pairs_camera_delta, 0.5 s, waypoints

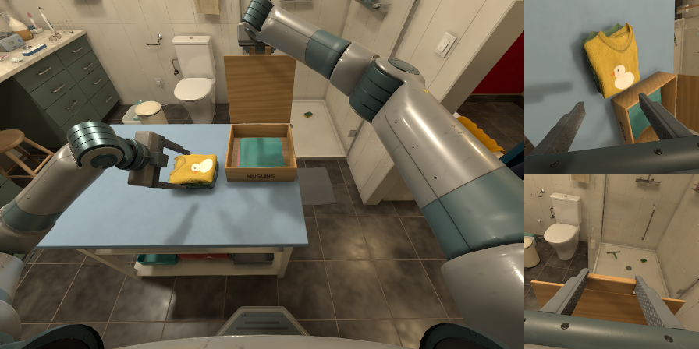R -8 -458 731, -1 -32 95, 100 -1 1, 80. L -244 -16 622, 24 14 96, 7 -99 13, 96. Base. Head 0 50. Camera 638, 0 -64 -77

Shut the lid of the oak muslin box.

R: position x=+1 y=+8 z=-9 rotation rx=-1.8 ry=+0.0 rz=-0.1 grip=-4 | L: position x=-1 y=+0 z=+1 rotation rx=+0.0 ry=-0.1 rz=+0.1 | base forward=+0 left=+0 turn_left=+0.0
